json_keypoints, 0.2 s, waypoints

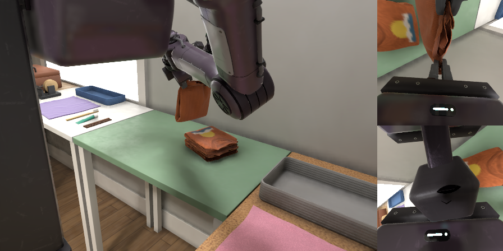R 491 246 255, 61 36 -70, -12 -84 -53, 6. L 598 231 252, 29 48 -83, 12 84 53, 7. Base. Camera -155 -454 482, 65 67 -38, 72 -69 2
{"right": {"points": [417.8, 202.6, 339.7, 492.8, 256.7, 262.1, 489.8, 234.9, 248.3]}, "left": {"points": [562.3, 174.1, 351.7, 599.3, 242.6, 259.5, 595.9, 220.1, 245.3]}, "base": [0.0, 0.0, 0.000]}

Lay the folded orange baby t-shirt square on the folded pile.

{"right": {"points": [417.3, 202.9, 339.7, 492.4, 257.2, 262.4, 489.3, 234.4, 248.0]}, "left": {"points": [561.7, 174.4, 352.0, 598.8, 242.6, 259.5, 595.5, 220.4, 245.6]}, "base": [19.1, -20.9, -0.010]}
